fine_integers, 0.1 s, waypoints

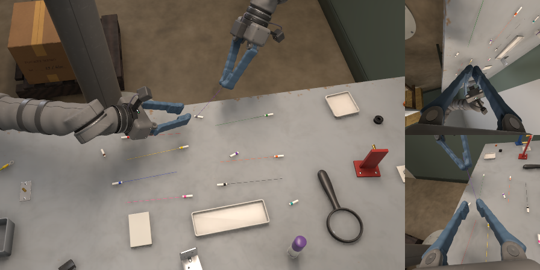R 580 4 93, 13 85 -51, 99 -15 1, 20. L 596 142 125, 21 -67 -71, 86 -22 46, 0. Camera 1058 -309 926, -41 32 -85, 62 78 0
58029,393,9314,-17289,-14992,-9860,2002,59568,14187,12517,19944,13014,-2695,0

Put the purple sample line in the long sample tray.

58049,2656,10015,-17358,-15133,-9820,2002,59574,14234,12523,19968,13095,-2609,0
